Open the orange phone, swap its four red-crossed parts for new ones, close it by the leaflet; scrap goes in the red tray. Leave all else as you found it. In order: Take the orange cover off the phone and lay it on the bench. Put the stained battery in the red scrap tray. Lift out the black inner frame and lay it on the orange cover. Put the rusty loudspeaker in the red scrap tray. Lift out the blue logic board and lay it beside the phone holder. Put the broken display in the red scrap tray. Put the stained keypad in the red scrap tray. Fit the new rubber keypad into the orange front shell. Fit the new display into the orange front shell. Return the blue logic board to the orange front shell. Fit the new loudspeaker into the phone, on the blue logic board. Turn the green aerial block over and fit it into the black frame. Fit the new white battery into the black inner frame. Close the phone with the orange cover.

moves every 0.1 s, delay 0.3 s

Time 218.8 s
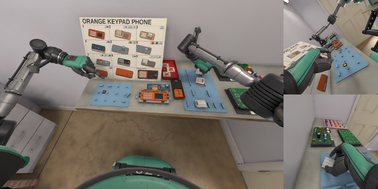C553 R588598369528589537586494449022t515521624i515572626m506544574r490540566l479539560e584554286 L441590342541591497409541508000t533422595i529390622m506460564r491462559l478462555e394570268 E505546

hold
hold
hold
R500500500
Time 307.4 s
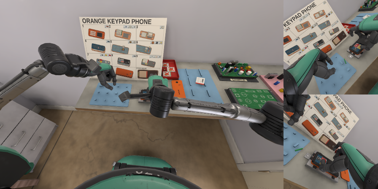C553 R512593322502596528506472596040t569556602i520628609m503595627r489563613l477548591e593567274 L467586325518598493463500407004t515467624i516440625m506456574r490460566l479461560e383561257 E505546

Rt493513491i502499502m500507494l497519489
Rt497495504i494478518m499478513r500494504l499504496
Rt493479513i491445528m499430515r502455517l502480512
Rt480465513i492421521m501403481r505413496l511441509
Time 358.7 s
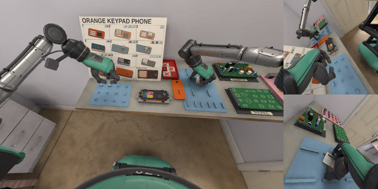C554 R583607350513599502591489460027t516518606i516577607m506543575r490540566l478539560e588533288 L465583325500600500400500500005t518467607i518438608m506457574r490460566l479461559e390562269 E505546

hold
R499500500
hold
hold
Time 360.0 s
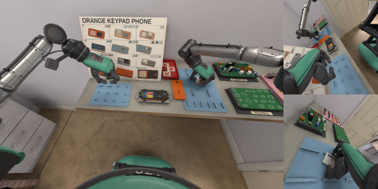C554 R582606350513599502591488460023t516520607i517572608m506543575r490540566l478539560e588533288 L465583325500600500400500500005t518467607i518438608m506457574r490460566l479461559e390562268 E505546

Rt500507498i501493498m500500497r500500497l501500497
Rt501507498m500500497r500500497l501501497
Rm500500497
Rm500500497r500500497l500500498
Rm500500497l500500498
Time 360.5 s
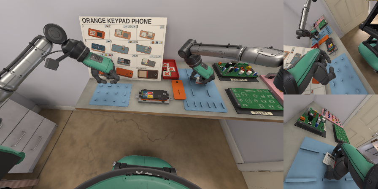C554 R582606350514599502591488460023t516520607i517572608m506543570r490540562l479539556e588533288 L465583325500600500400500500005t518467607i518438608m506457574r490460566l479461559e390562268 E505546

Rt500507498m500500497r500501497l500500498
hold
Rm500500497r500501498l500501498
hold
hold
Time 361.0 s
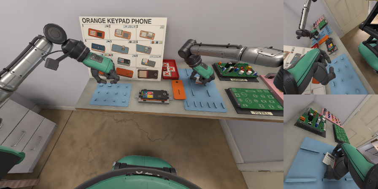C554 R582606350514599502591488460023t517520607i517572608m506543565r490541558l479540552e588533288 L465583325500600500400500500005t518467607i518438608m506457574r490460566l479461559e390562268 E505546

R500498499m500501499r499501499l500501499
R499495499499500500500
R498489499499498500500
R495484499500496500500r500502499
R491477497500493500500
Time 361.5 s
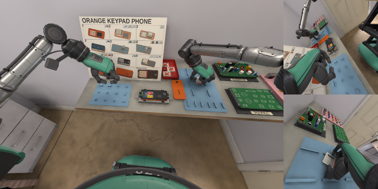C554 R582605350514599501591488460023t517520607i517572608m506544563r490542556l478541551e588533288 L464583325500600500400500500005t518467607i518438608m506457574r490460566l479461559e390562268 E505546

R486474494499490501500
R482480493499486501500
R479490492498483501500
R478496492498482501500e504491497
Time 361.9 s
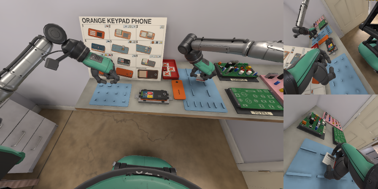C554 R578597349513599502594488469023t517520607i517572608m506544563r490543556l478541551e591528287 L464583325500600500400500500005t518467607i518438608m506457574r490460566l479461559e390562268 E505546

R476498492498482501500e502491498
R475499491498482501500e500492499
R475499491498482501500e502495498
R475499491498481501500e501496499
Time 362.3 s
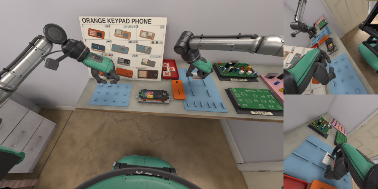C554 R569594345511599503599489496023t517520607i517572608m506544563r490543556l478541551e592524285 L464583325500600500400500500005t518467607i518438608m506457574r490460566l479461559e390562268 E505546

R476500491498481501500e501496499
R476499492498482501500e499496500
R475499492498482501500e499496500
R475499491498482501500e499496500
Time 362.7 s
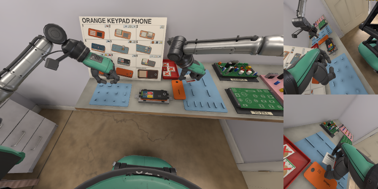C554 R558594342509600503597491524023t517520607i517572608m506544563r490543556l478541551e593522285 L465583325500600500400500500005t518467607i518438608m506457574r490460566l479461559e390562268 E505546

R476499491498482501500e499496500
R476500491498482501500e497497501
R475500491498482501500e497497501
R475500492499482500500e495496502
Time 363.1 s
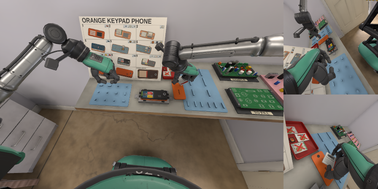C554 R545593338507600502585493552023t517520607i517572608m506544563r490543556l478541551e592520285 L465583325500600500400500500005t518467607i518438608m506457574r490460566l479461559e390562268 E505546

R475500492499482500500
R475500491498482500500
R476500491498482499500
R476501492498481499500
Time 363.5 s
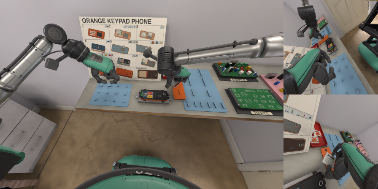C554 R536594334507600502570494571023t517520607i517572608m506544563r490543556l478541551e590519286 L464583325500600500400500500005t518467607i518438608m506457574r490460566l479461559e390562268 E505546

R475500492498481500500
R475500491498482500500e494495502
R475500491498482500500
R475500491499482500500
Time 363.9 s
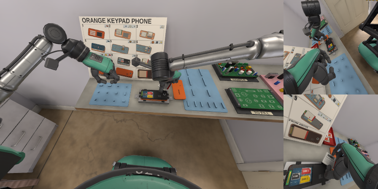C554 R525594331508600501547496588023t517520607i517572608m506544563r490543556l478541551e588518287 L465583325500600500400500500005t518467607i518438608m506457574r490460566l479461559e390562268 E505546

R475501491499482500500
R479502493498483500500
R483505494498486500500
R487509495499490500500
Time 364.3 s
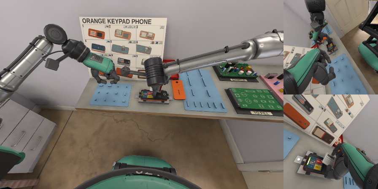C553 R514594327508600501522497598023t517520607i517572608m506544563r490543556l478541551e584517289 L465583325500600500400500500005t518467607i518438608m506457574r490460566l479461559e390562268 E505546

R492512497500494500500e493502503
R496509499500497500500e496501502
R498503500
R499500499500499500500
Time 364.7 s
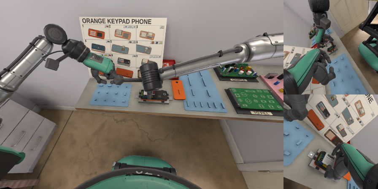C554 R508598325509600501505499600023t517520607i517572608m506544563r490543556l478541551e582518290 L465583325500600500400500500005t518467607i518438608m506457574r490460566l479461559e390562268 E505546

R500500499
hold
hold
hold
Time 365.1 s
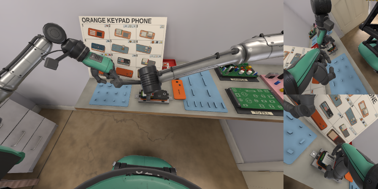C554 R507599324509600501504499600023t517520607i517572608m506544563r490543556l478541551e582518290 L465583325500600500400500500005t518467607i518438608m506457574r490460566l479461559e390562268 E505546

R501501500500502505500t499506498m500501500
R502503499500503509500
R502504499500502508500
R501504500
R501503500500500501500
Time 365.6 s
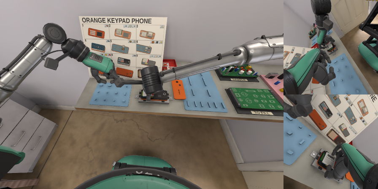C554 R508600324501600500507499600023t516521607i517572608m506545563r490543556l478541551e585520289 L464583325500600500400500500005t518467607i518438608m506457574r490460566l479461559e390562268 E505546

hold
hold
hold
hold
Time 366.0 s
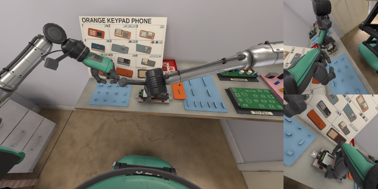C554 R508601324499600501507500600023t516521607i517572608m506545563r490543556l478541551e586521288 L465583325500600500400500500005t518467607i518438608m506457574r490460566l479461559e390562268 E505546

hold
R499501500
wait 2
R500501499
R499501498
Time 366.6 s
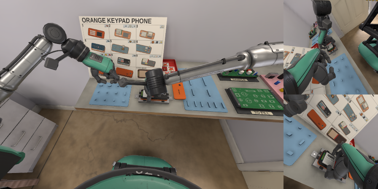C554 R508601324499600501507499600023t516521607i517573608m506545563r490543556l478541551e586522289 L465583325500600500400500500005t518467607i518438608m506457574r490460566l479461559e390562269 E505546

hold
R499500499
R499500500
R500500501
R500500502
